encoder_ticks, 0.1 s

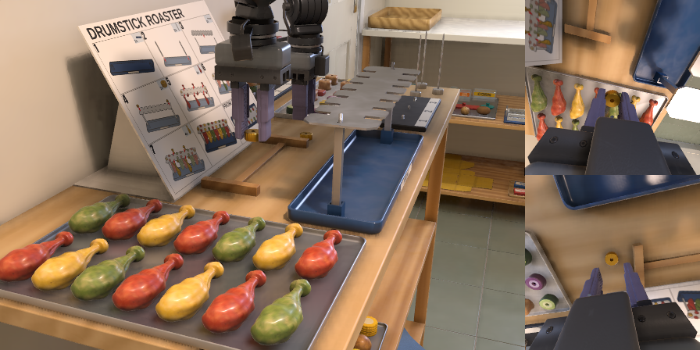R joints 61 22 -111 67 -50 -13 -44, 451 -172 59, 0 0 -100, 0 100 0, 37. L joints 51 40 -85 91 -68 -29 46, 404 215 135, 0 0 -100, -100 -4 0, 24. Torso joints 711. Base. Camera 83 1008 397, 34 -87 -36, -93 -36 0
2743,2300,782,2812,1474,1903,1545,37,2630,2505,1077,3083,1276,1717,2575,24,711,0,0,2048

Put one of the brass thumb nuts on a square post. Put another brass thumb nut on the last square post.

2737,2296,780,2802,1481,1904,1540,37,2630,2505,1077,3084,1276,1717,2575,0,711,0,0,2048
